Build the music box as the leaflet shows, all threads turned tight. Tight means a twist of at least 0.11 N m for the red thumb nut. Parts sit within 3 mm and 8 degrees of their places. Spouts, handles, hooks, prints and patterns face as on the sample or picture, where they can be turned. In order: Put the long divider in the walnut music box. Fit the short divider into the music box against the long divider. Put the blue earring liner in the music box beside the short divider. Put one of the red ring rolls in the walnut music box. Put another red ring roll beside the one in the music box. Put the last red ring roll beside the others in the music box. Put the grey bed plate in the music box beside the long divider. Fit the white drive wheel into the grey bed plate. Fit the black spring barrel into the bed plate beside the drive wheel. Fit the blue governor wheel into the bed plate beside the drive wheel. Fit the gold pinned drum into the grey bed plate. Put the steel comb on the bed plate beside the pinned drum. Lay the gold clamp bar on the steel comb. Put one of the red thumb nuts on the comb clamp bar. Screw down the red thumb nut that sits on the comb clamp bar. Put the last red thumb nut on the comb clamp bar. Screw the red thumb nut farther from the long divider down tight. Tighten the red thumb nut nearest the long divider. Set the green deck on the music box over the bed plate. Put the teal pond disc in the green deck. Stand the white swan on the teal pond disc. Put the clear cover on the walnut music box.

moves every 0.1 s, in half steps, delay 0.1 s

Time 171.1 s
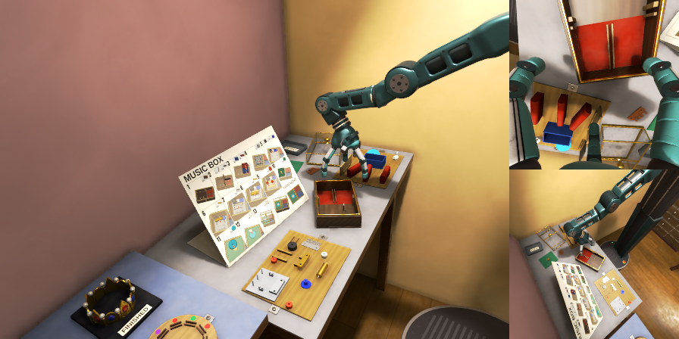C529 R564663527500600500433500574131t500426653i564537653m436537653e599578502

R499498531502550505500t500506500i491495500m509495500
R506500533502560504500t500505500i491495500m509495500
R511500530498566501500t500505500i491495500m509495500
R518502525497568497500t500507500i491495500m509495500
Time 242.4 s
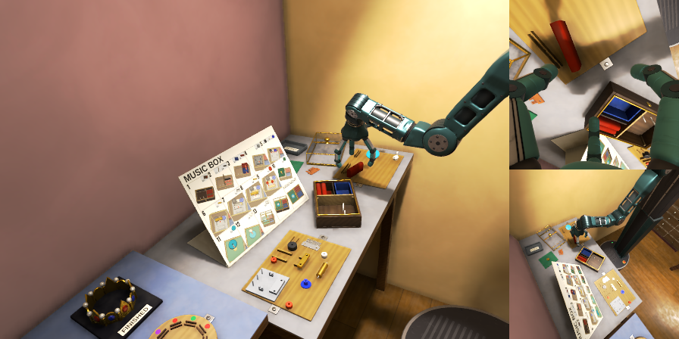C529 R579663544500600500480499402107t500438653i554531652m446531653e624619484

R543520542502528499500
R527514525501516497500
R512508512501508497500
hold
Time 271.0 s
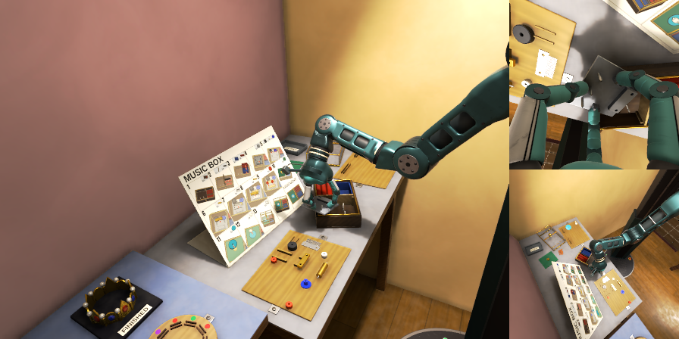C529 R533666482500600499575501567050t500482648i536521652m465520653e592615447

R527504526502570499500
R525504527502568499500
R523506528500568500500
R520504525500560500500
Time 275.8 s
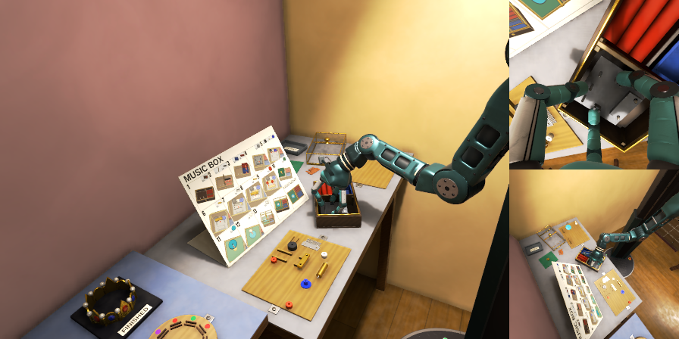C529 R542676492474597503596526491051t500482648i537521653m464521653e611625434

Ri508505500
Rm492505500
Ri509505500
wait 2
R499506496
R499500496
R499488496
R501472497
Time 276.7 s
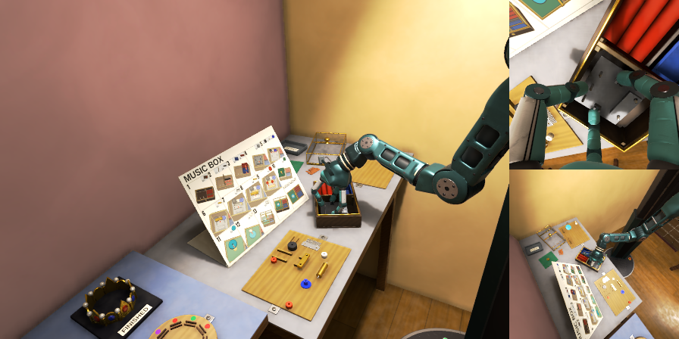C529 R542675492474597503596526492055t500482648i541523653m463521653e611625434

R501464497i499499500m497502500
R502462499
R500468500
R500478500i498499500
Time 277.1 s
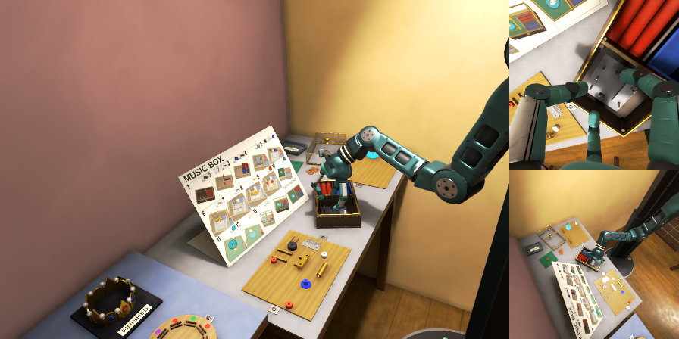C529 R542667492474596503596526492058t500482648i540523653m459524653e611625434

R500490500
R500496500
hold
R500500500
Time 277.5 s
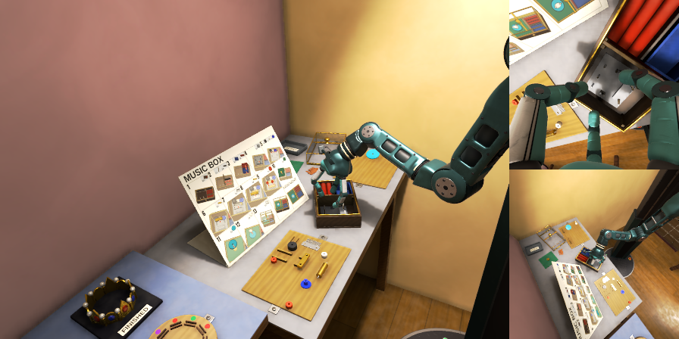C529 R542666492474597502596526492058t500482648i540523653m459523653e610625434

R499500498t500493505i497499500m503498500
R496500489502496499500t500495505i493496500m508496500
R495500474503492497500t500497504i489494500m511494500
R489502453504486494500t500502501i489494500m511494500
R484500433506480493500t500502500i489494500m512493500
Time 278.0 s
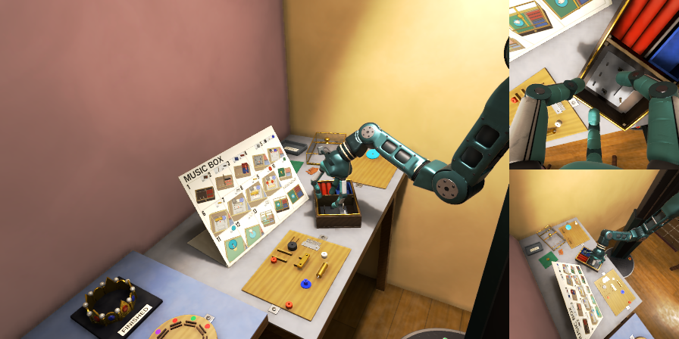C529 R542666488475597503597525496049t500477653i533519653m467519653e611626432

R479500416508474493500i489494500m512493500
R478500408510470492500t500501499i498499499m503499499
R476504402509468490500t500506498i494496497m506496497
R476508402509468490500t500499500i496498500m504498499
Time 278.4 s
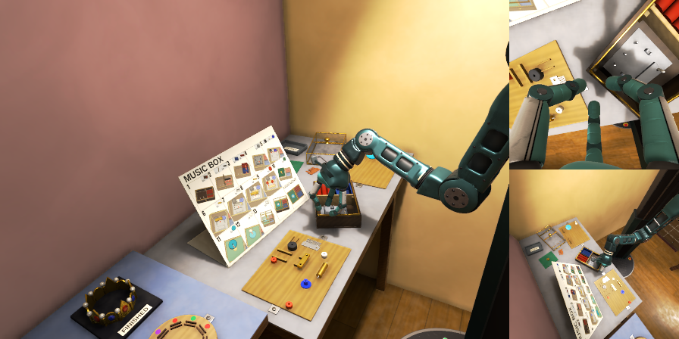C529 R537666471480598505597519516033t500479652i523513652m477513653e612628424

R477514404507470489500t500502499i495497499m506497498
R478518408507470491500t500505498i491495497m510494497
R481522422505474492500t500498501i500500501m500500501
R485522437504480494500t500500501i499499500m500500501
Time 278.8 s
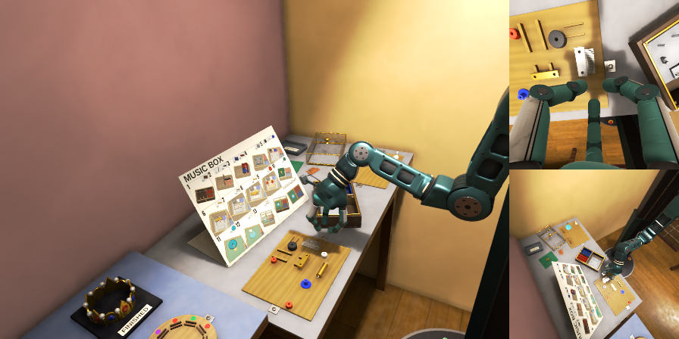C529 R533669451486599508592510538018t500484651i516509650m485509650e612628419

R491518459500486496500t500495502i503502503m496502503
R495512476499492498500i501501501m498501501
R496506489
R499502496
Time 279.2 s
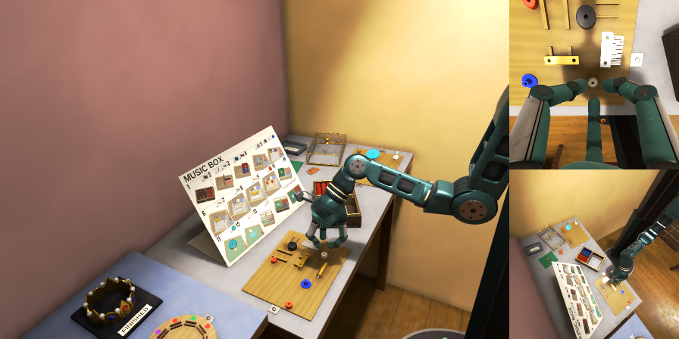C529 R531673443488599508589507546025t500479653i518511652m482510652e612628418

R500500500500500500500
hold
R502502499
R502510499
R503524501
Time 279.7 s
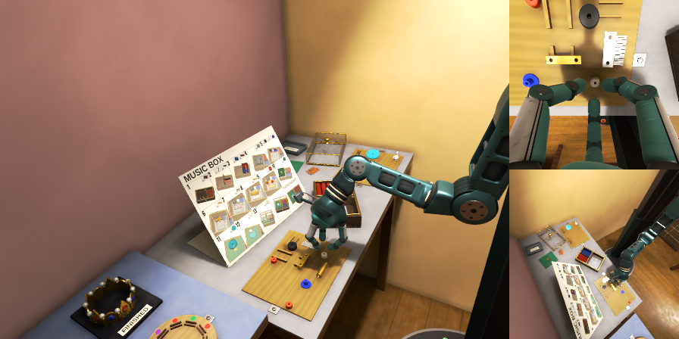C529 R531673443488599508589507546026t500479653i518511652m482511652e612628418

R504536500
R504542500500498500500
R503536501
R500524500
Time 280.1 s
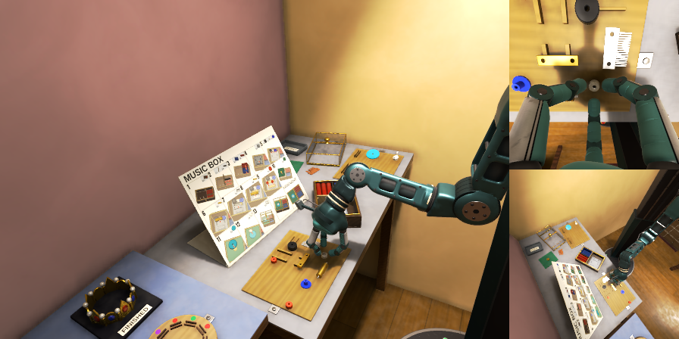C529 R532681443489599507588507547026t500479653i518511652m482511652e613628418

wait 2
R500502500
Rm499501501
Rt500503500i498499500m501499501
Rt500505500i496498500m503498501
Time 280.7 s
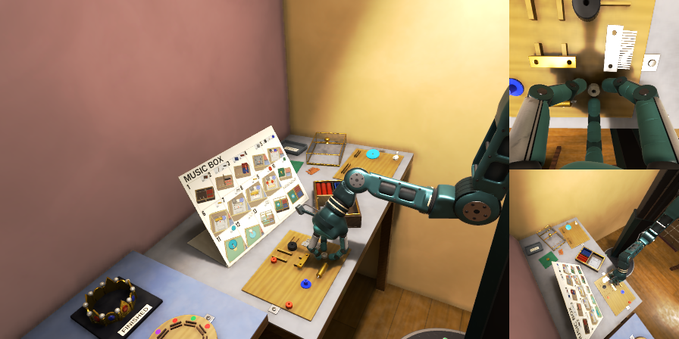C529 R532683443488599507588507547025t500479653i518511652m483510652e613628418

Rt500505500
Rt500505500i496497500m504498500
Rt500505500i496497500m504498500
Ri495497500m504498500
